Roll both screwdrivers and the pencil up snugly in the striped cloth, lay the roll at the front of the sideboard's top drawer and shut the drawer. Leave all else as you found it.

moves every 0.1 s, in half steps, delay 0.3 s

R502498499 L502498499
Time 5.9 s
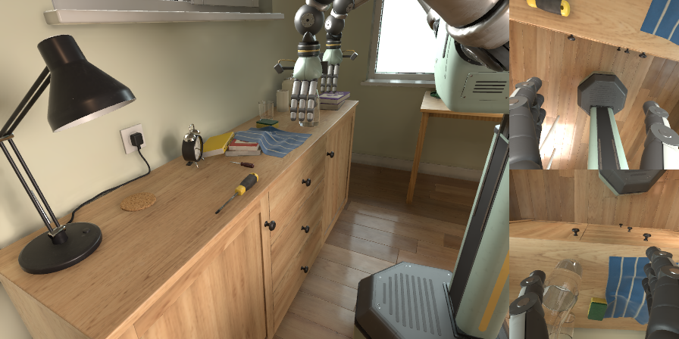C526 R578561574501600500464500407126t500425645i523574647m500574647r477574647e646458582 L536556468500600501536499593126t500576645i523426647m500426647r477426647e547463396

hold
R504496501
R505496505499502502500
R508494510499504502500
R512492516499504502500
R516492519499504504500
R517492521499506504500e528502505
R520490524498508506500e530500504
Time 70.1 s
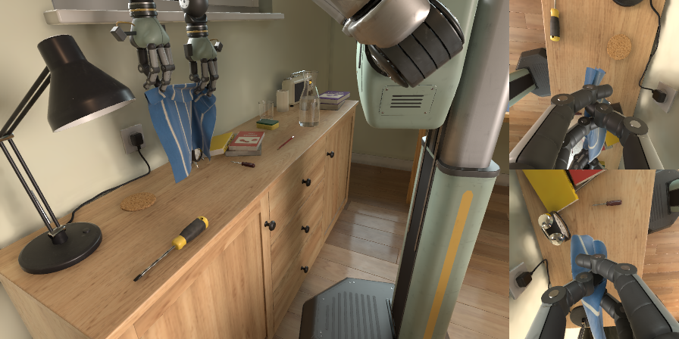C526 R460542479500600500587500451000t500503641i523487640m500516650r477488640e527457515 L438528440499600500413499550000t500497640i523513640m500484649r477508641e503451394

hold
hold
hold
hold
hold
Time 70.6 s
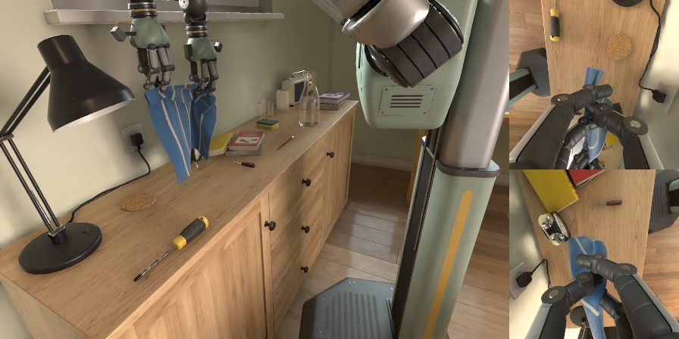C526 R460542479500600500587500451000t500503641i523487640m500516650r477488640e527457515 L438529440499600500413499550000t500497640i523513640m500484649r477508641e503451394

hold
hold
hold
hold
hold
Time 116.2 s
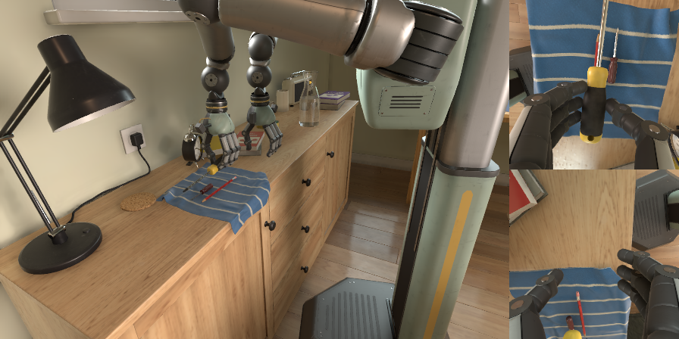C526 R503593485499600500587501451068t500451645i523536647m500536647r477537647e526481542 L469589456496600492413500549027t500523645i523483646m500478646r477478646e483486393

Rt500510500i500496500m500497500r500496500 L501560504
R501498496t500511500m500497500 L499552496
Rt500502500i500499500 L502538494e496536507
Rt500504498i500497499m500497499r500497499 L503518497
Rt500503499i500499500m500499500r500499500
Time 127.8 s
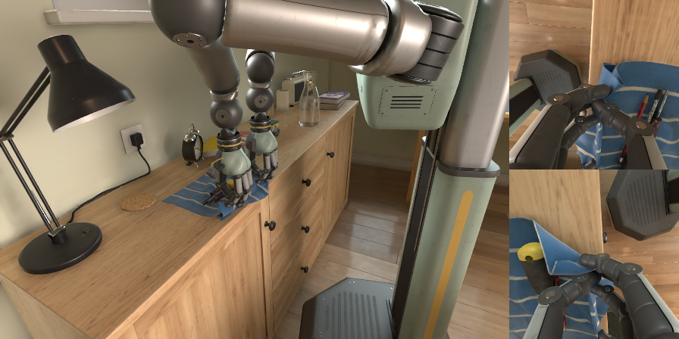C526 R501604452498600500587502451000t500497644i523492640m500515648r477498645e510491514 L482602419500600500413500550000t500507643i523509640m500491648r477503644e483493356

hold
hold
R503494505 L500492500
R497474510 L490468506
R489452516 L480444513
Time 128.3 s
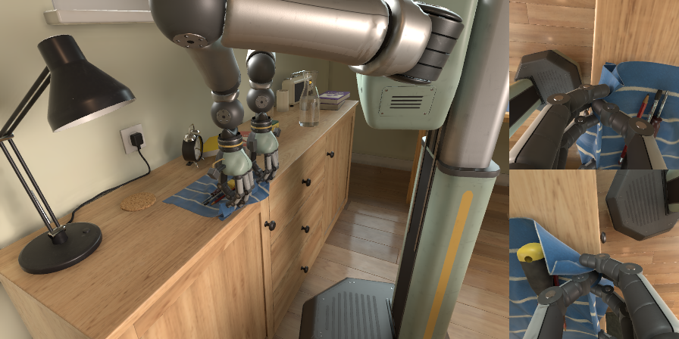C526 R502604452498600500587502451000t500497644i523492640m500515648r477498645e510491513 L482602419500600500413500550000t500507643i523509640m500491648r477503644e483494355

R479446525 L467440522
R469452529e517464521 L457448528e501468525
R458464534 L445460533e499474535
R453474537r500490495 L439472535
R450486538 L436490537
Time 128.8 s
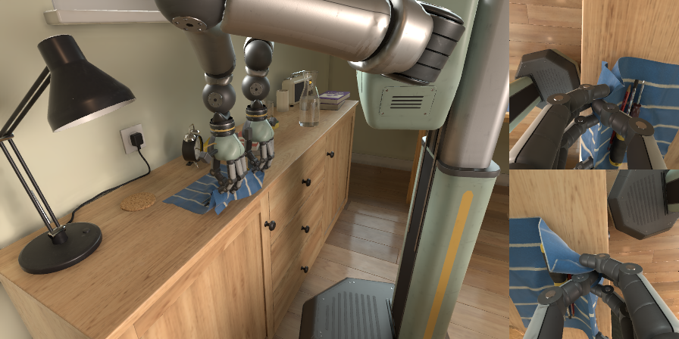C526 R498595455498600500587502451000t500497644i523492640m500515648r477498645e512486517 L477592422500600500413500550000t500507643i523509640m500491648r477503644e484489356

R450496538 L436504537
R455512537 L444522532
R459526537 L448536530
R469540531 L463552523
R477546525 L475558516
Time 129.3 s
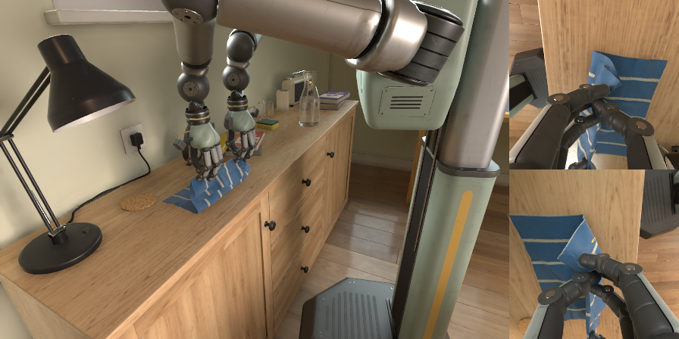C526 R484591464499600500587501451000t500497644i523492640m500515648r477498645e515482521 L460589433500600500413500550000t500506643i523509640m500491648r477502644e482486367

R489532516 L486538505
hold
L499498496
hold
L499498496
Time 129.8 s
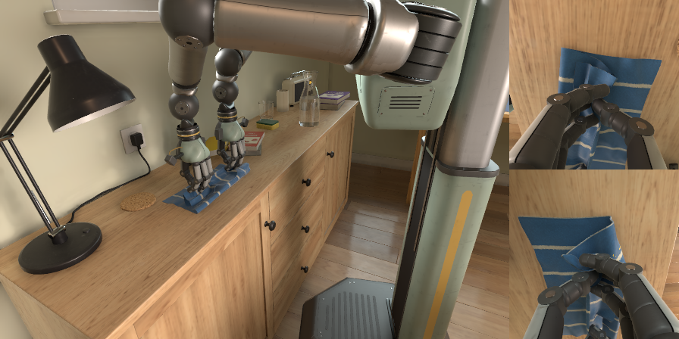C526 R476600469499600500587501451000t500497644i523492640m500515648r477498645e513489522 L453601438501600500413501550000t500506643i523509640m500491648r477502644e480495377

hold
Rt500515490i500505502m500486494r500496496 Lt500485491i500495502m500515493r500502498
Rt500498497i500517505m500496497r500509500 Lt500500498i500483505m500502497r500489502
Rt500484501i500525506m500504499r500518501 Lt500513501i500473506m500491498r500480503
Rt500480502m500507500 Lt500517502i500477504m500488499r500479502
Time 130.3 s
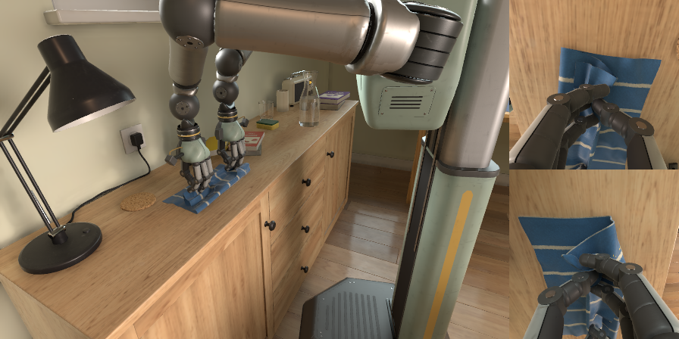C526 R477600469499600500587501451000t500497644i523492640m500515648r477498645e513489522 L453601438500600500413500550000t500506643i523509640m500491648r477502644e479495377

Rt500480503i500519503m500508501r500518502 Lt500517502i500483502m500488499r500484501
Rt500490501i500510501m500504500r500510501 Lt500509501m500493500r500492500
Ri500505500 Lm500498500
Ri500502500
hold
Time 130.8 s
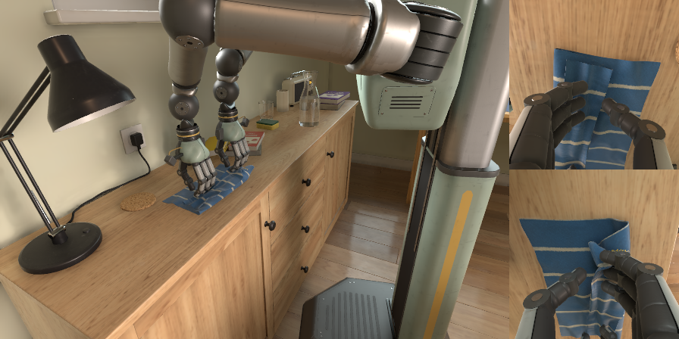C526 R477600470499600501587501450024t500479645i523518647m500521647r477518646e513489522 L453601437500600500413500549024t500521645i523482646m500480646r477480646e479495377

hold
Lr500501500
Ri500500501
Ri500499500 L503498503
Ri500499500
Ri500500499
hold
Ri500501500
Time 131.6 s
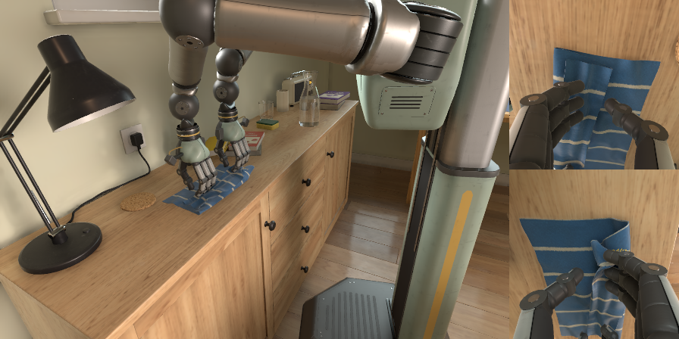C526 R477600470499600501587501450027t500477645i523521647m500521646r477521647e513489522 L453601438500600500413500549026t500523645i523479647m500479646r477479646e479495377

R502498501t500499500i500502500m500501500r500501500 Lt500501500i500499500m500499500r500498500
R492484506t500496500i500504500m500504500r500504500e502488499 L495488505t500504500i500496500m500496500r500496500
R477468515i500504500e505478497 L483474510
R468466525 L475468514
R466474532 L475472516
R465482536 L471474515
R465486538 L470478512
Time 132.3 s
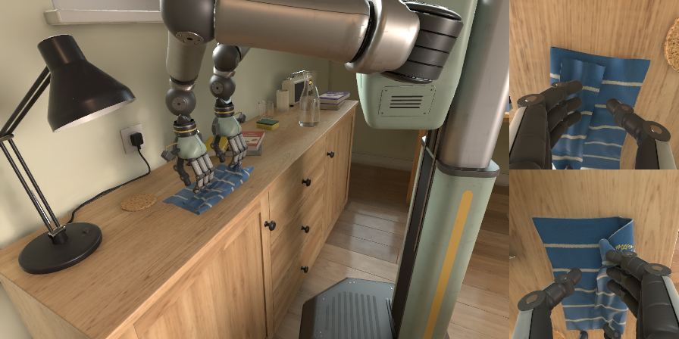C526 R473596472499600501587502450033t500474645i523524646m500524646r477524647e514486522 L450597439500600500413500549032t500526645i523476647m500476646r477476646e480493378

R476490527 L479486509
hold
hold
R502498499
R502500501
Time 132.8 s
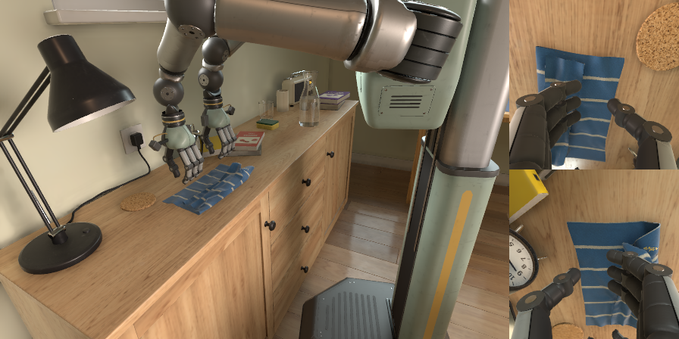C526 R465592480499600501587501450034t500473645i523525646m500525646r477525647e515484524 L443592443500600500413500549034t500527645i523475647m500475646r477476646e480491384

R502524501 L500522506
R501554502 L499550512
R501562502 L499558512e496536530
R501552502 L498548508
R504540501 L501538502
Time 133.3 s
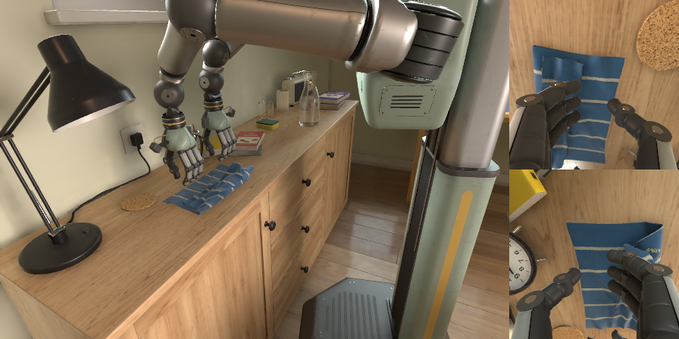C526 R465596480499600501587501450034t500473645i523525646m500525646r477525647e515485524 L443596443500600500413500550034t500527645i523475647m500475646r477475646e480493385

R504532499 L502530499
R502518499 L504518499
L502506499
hold
L502504499
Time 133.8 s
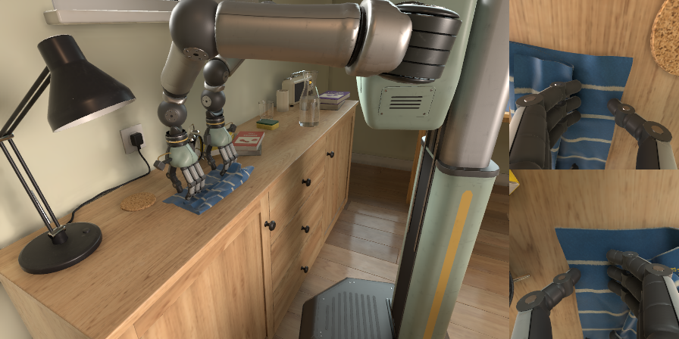C526 R465608480499600501587501450034t500473645i523525646m500525646r477525647e512494523 L442607445500600500413500549034t500526645i523475647m500475646r477475646e479500389

hold
R502504501 Lr500499501
R502506501 Lt500501501
Ri500501501
Rm500501501
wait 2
Lr500498500
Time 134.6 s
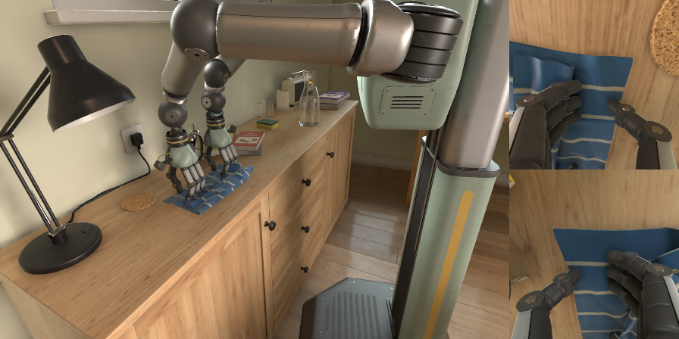C526 R465609480499600500587501450034t500473645i523524646m500525646r477525646e512495523 L442607445499600500413499549034t500526645i523475647m500475646r477476647e479501389

Rt500503500i500498500m500498500r500498500 Lt500498500i500503500m500502500r500503500
R504506499t500505500i500496500m500496500r500496500 L505504497t500495500i500505500m500504500r500505500
L507504496
R504506499t500505500i500496500m500496500r500496500 L507504496i500505500m500504500r500505500
R507506498t500505500i500496500m500496500r500496500 L507504496t500496500i500505500m500504500r500505500
R507504498t500505500r500496500e499496496 L507504496t500496500i500505500m500504500r500505500
R507504498t500505500i500497501m500496501r500496501 L508504494t500496500i500505500m500504500r500505500
R507504498i500497501r500496501 L508504494t500496500i500505500m500504500r500505500
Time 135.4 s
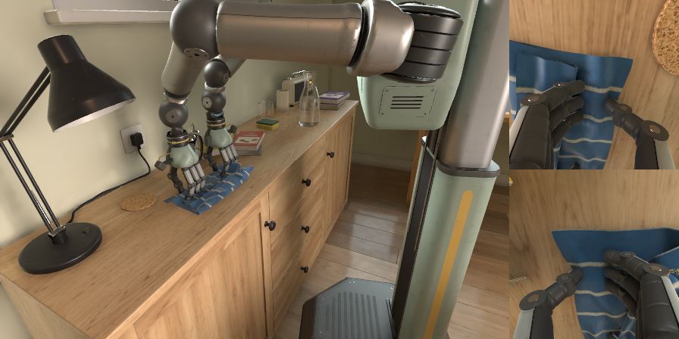C526 R466609480499600501587501450026t500477645i523521646m500521646r477521646e512495523 L443607445499600500413499549026t500523645i523480647m500479646r477480647e479500389

R507504498t500504500i500497500m500496500r500496500 L507504496t500496500i500505500m500504500r500505500
R507504498t500504500i500496500m500496500r500495500 L507504496t500496500i500505500m500504500r500505500
R507504498t500505500i500496500m500496500r500495500 L509504496i500505500m500504500r500505500
R507504498m500496500 L509502496t500496501i500505500m500504500r500505500
R507504498t500504500i500496500m500496500r500495500 L507502496i500505500m500504500r500504500
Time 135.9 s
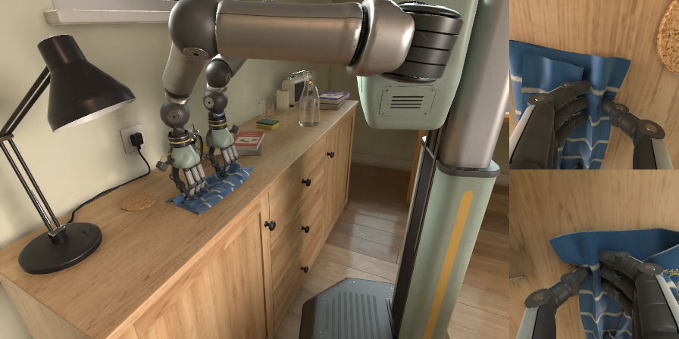C526 R467609479499600501587501450015t500483645i523515646m500516646r477515647e512494523 L444607444499600500413499549016t500518644i523486647m500485646r477487646e479500387

Rt500504500m500496500r500495500 Lt500496500i500505500m500504500r500504500
Rt500504500i500496500m500496500 Lt500496500i500505500m500504500r500505500
Rt500504500m500496500r500495500 Lt500495500i500505500m500504500r500505500
Rt500504500i500496500m500496500r500495500 Li500505500m500504500r500505500
Rt500504500m500496500r500495500 Lt500496500m500505500r500504500
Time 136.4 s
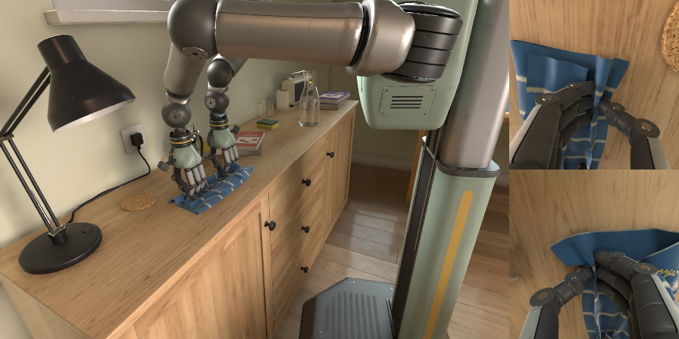C526 R468609479499600501587502450004t500488645i523510646m500510646r477509646e512494523 L445607443499600500413499549006t500513645i523493647m500490646r477493646e479500386

Rt500499500i500496501m500495500r500495500 Lt500501500
Rt500500499i500496501m500499500r500496500 Lm500507500
Ri500496501 Lt500492497i500504498m500506498r500504498
Rt500504499i500499499m500497499r500498499 Lt500482491i500509495m500510495r500509495
Rt500514494i500495497m500492497r500494496 Lt500473485i500513493m500514492r500513493
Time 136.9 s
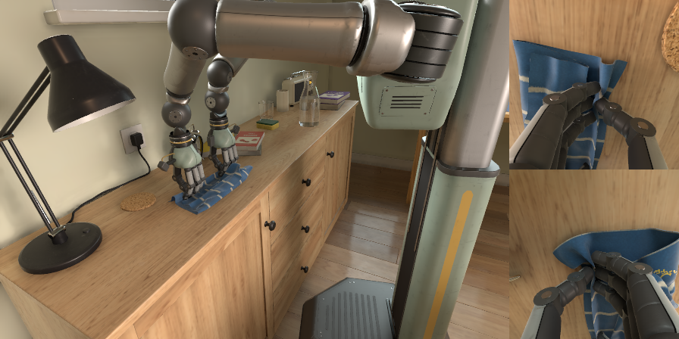C526 R468608479498600501587502450000t500490645i523506646m500508647r477503647e512494523 L445607443499600500413500549000t500511645i523499647m500493648r477499647e479500386

Rt500522489i500491495m500488495r500489494 Lt500474485
Rt500526485i500489494m500485493r500487493
R504504501i500492496
R506492500i500496498 L504490495i500501500
R510478501 L506478493
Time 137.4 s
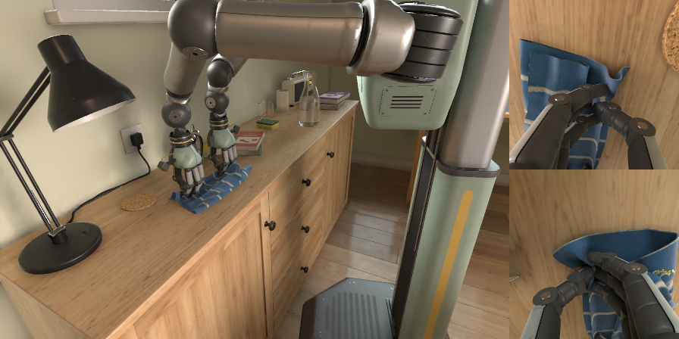C526 R468609479499600501587502450000t500491645i523499644m500508647r477500645e512494523 L445607444500600500413500550000t500509644i523510641m500492647r477504644e479500387

R510468501 L506466493
R511468499 L506466493
R508478500 L504476495
Rm500482493 Lt500478487
hold
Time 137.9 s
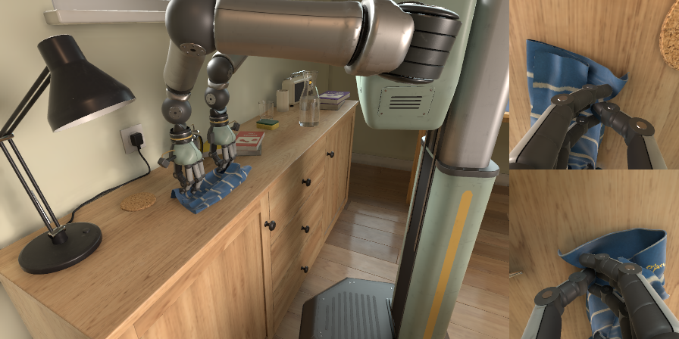C526 R469605478499600500587501451000t500493644i523492641m500509647r477497644e513491524 L446604443500600500413500550000t500507644i523512641m500490647r477504644e479497385

hold
hold
hold
hold
hold
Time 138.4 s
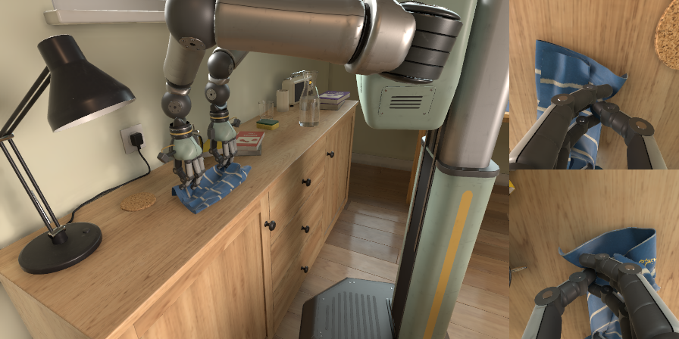C526 R469602478499600500587501451000t500493644i523491641m500510647r477497644e513490524 L447601443500600500413500550000t500507644i523512640m500490648r477504644e479496384

R511474497 L505472491
R523450490 L512448485
R538446481 L530442475
R549458474 L547454465
R554472469 L554470461
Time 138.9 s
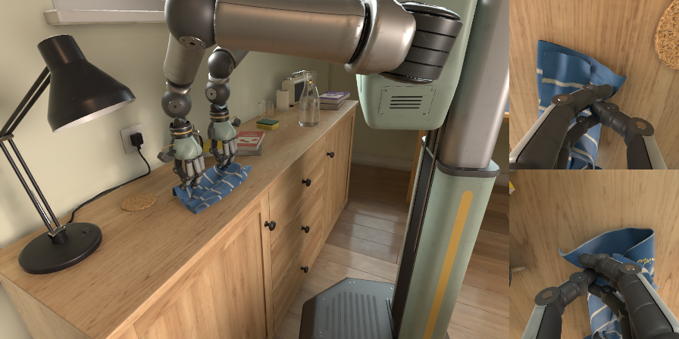C526 R470601477499600500587501451000t500493644i523491641m500510648r477497644e514489524 L447599443500600500413500550000t500507644i523512640m500490648r477504644e480495384

R556486470e502486494 L559484460e509482453
R558502468 L559504458
R556516470 L556520461
R546536475 L544540466
R532546482 L530548473
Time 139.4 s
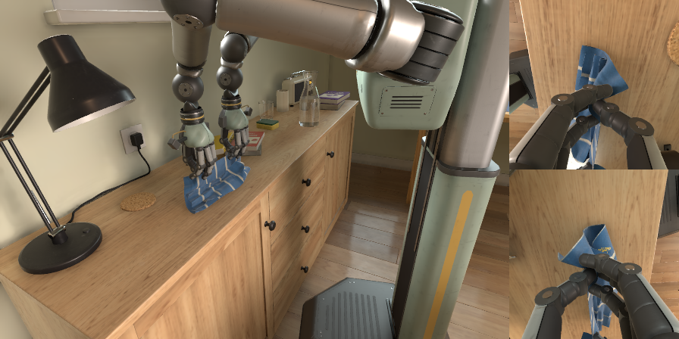C526 R481591470498600501587502451000t500494644i523491641m500510648r477497644e516482525 L459589435500600500413500550000t500506643i523512640m500490648r477504644e482487371

R519532491 L517534484
hold
L503500497
R505500505
hold
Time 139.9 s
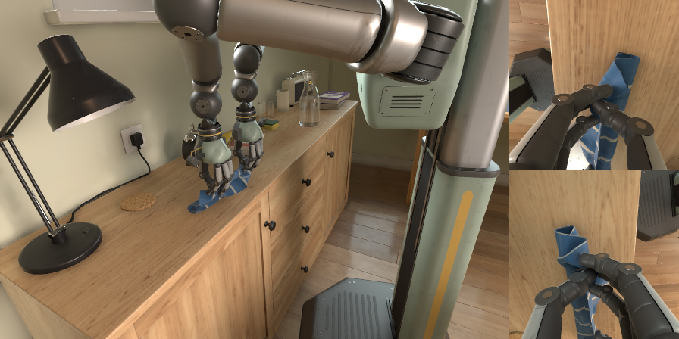C526 R491599463499600501587502451000t500494644i523491641m500510648r477497644e513487522 L469599428500600500413500550000t500506643i523512640m500490648r477504644e481492364

hold
Rt500516490i500505502m500486494r500497498 Lt500485491i500494502m500514494r500503498
Rt500501497i500517504m500499497r500511501 Lt500500498i500481505m500502497r500489501
Rt500487501i500523505m500509499r500518502 Lt500514501i500475505m500491499r500479502
Rt500483501m500511499r500517501 Lt500517502i500473504m500489499
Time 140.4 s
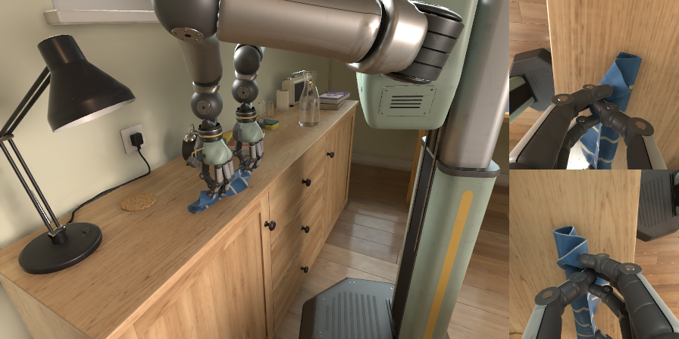C526 R491599463498600501587502451000t500494644i523492641m500510648r477497644e513487522 L469599428500600500413500550000t500506643i523512640m500490648r477504644e481492364

Rt500482502i500518502m500511500r500519501 Lt500517502i500481502m500489500r500482501
Ri500511501m500506500r500511501 Lt500509501m500494500r500490500
Rt500492501m500502500r500506501 Lm500498500r500495500
Rt500495501 Lt500501500
hold
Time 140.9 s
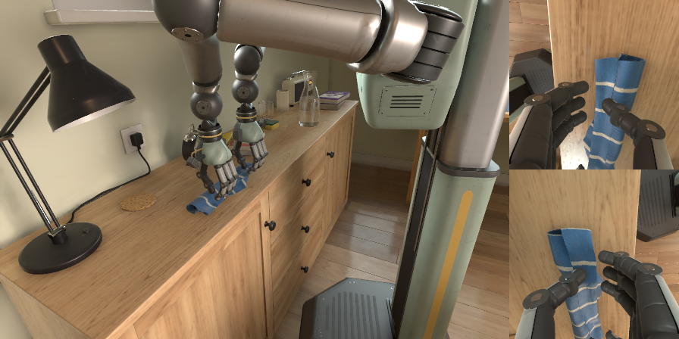C526 R491599463499600501587502450024t500479644i523517646m500520646r477518646e513487522 L469599428500600500413500549024t500521645i523482646m500480646r477482646e481492364

hold
Rt500499500
Rt500501500
R504500499 L504498499
R519500491t500502500 L519498491
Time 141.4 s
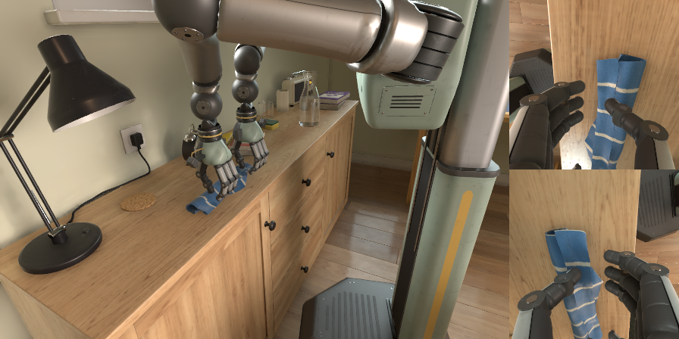C526 R491599463499600501587502450030t500474645i523521646m500521646r477521647e513487522 L469599428500600500413500549027t500523645i523480646m500479646r477479646e481492364

R534500482t500502500 L534498482
R541498478t500502500 L541496478
R544492477t500502500e498492485 L544490477
R549470474 L546470475e513476475
R549452474 L546452475e518464472
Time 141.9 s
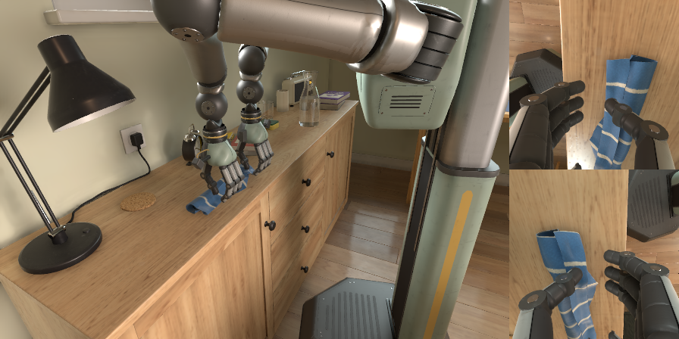C526 R496599461499600501587502450028t500476645i523521646m500521646r477521647e513487521 L474599425500600500413500549027t500523645i523480646m500479646r477479646e482492362

R531464484 L531462486e512480480
R512488495
L501500502
hold
hold
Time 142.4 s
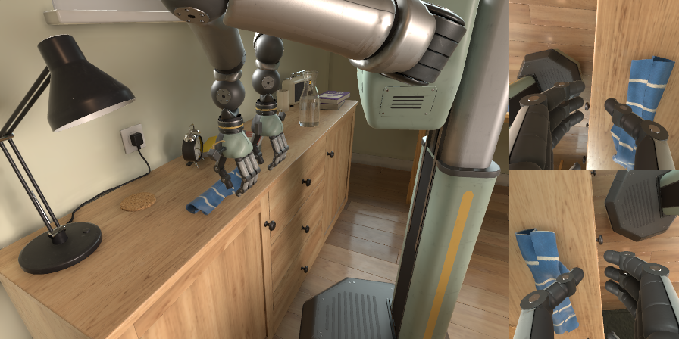C526 R506592455498600501587502450027t500477645i523521646m500521646r477521647e514482518 L483591419499600500413499549027t500523645i523479646m500479646r477479646e485487354

hold
L504496499
R504498501
hold
hold
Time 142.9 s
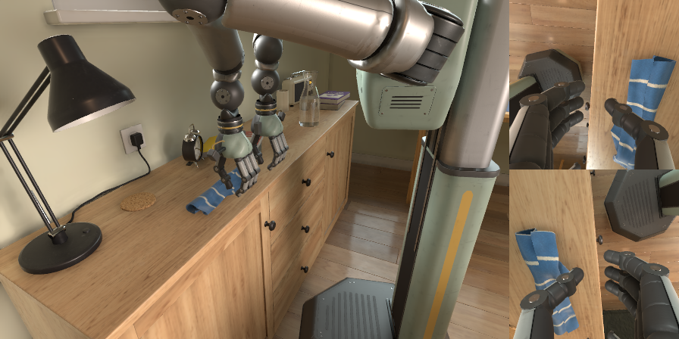C526 R505592455499600501587502450027t500477645i523521646m500521646r477521647e514482518 L483592420500600500413500549027t500523645i523479646m500479646r477479646e485487354

L504498501
hold
R487500509t500504500i500498500m500497500r500497500 L489504511t500497500i500503500m500503500r500502500
R458504524i500496500m500496500r500496500 L464514527t500498499i500501500m500501500r500501500
R435506532 L444520539t500490497i500505499m500505499r500504499
R428506534t500506498r500497499 L439522541t500498500i500502500m500502500r500501500
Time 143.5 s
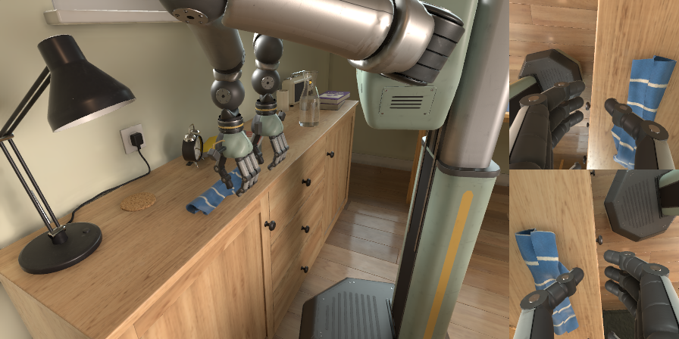C526 R505592455499600501587502451026t500477645i523521646m500521646r477521647e514482518 L483591420500600500413500549027t500523645i523480646m500479646r477479646e485487354

R442512530t500501500i500500501r500499500 L449524536t500497500r500501500
R464522519t500503499i500499500m500499500r500498500 L464528527t500490496i500506498m500506498r500506498
R490526506t500499500i500499500r500500501 L481528516t500501501i500500501m500501500r500501500
R512522493 L502526501t500496499i500502500m500503500r500502500e495512509
R525518486t500499501 L519522491t500505502i500497501m500498501r500498501
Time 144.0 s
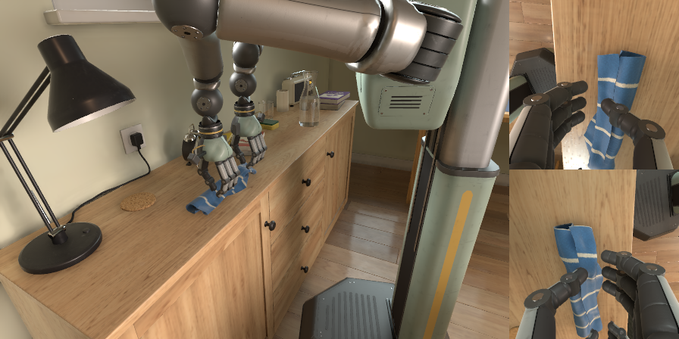C526 R489595463499600501587501450017t500482644i523518647m500518646r477517646e514484522 L469598429500600499413501549018t500518644i523483646m500482646r477482646e482491364

R529518485 L529516485t500504502
R529518485e493510486 L531512484r500499501
R527520485 L531510484r500500501
R528520487t500499500 L531510484
R528520487 L531508484
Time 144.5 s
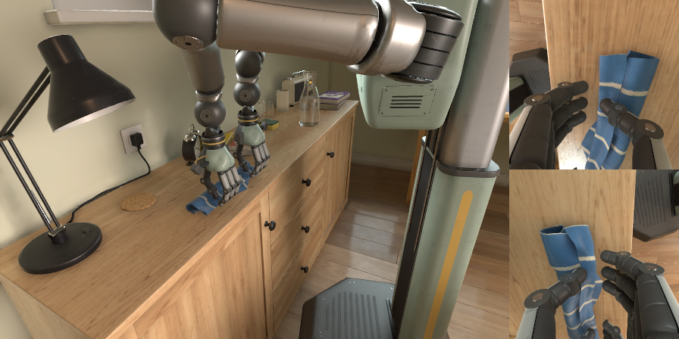C526 R493601461499600501587501450018t500482645i523517646m500517646r477517647e512489520 L471604428500600500413500549016t500517644i523483646m500484646r477483646e481495366

R531516486 L533502484
R532508482 L533496484
R532486482 L531478484
R531454486 L527450485
R533434486 L526432486e516456479
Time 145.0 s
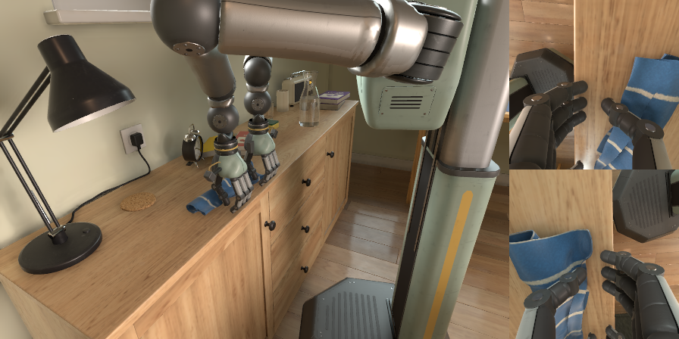C526 R500607457499600501587502451018t500481645i523517646m500517646r477517647e511492517 L479606424500600500413500549018t500518645i523483646m500483646r477483647e481496361

R537430485 L531430486e518454478
R532448488 L526446488
R516476494 L514476495
hold
hold
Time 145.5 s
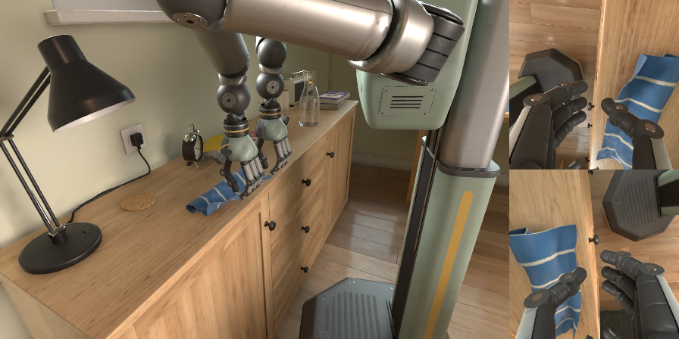C526 R509593452498600501587502451018t500481645i523517646m500517646r477517647e512485516 L487592419499600500413500549018t500519645i523483646m500483646r477483647e485488355

hold
hold
R504498501
B494499496
L502498501 B483498490
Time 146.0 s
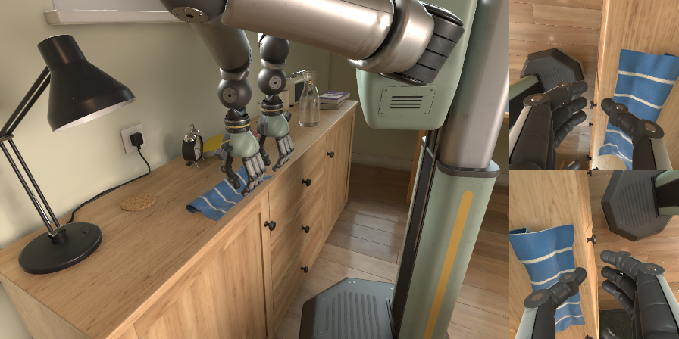C526 R510592452499600501587502450018t500481645i523517646m500517646r477517647e513483515 L487591419500600500413500549018t500519645i523483646m500483646r477483647e486486354

B470498484
B459497478
B450496473
B443495468
B439496465
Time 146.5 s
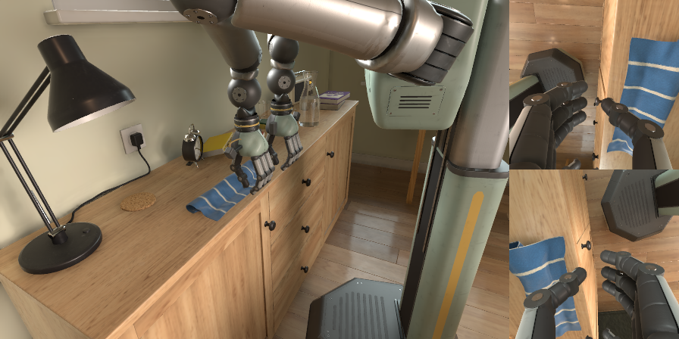C526 R519592454499600501585501447018t500481645i523517646m500517646r477517647e522483517 L496591421500600500415501552018t500519645i523483646m500483646r477483647e490486355

B437496465
B437496465
B439495466
B445496469
B451496473
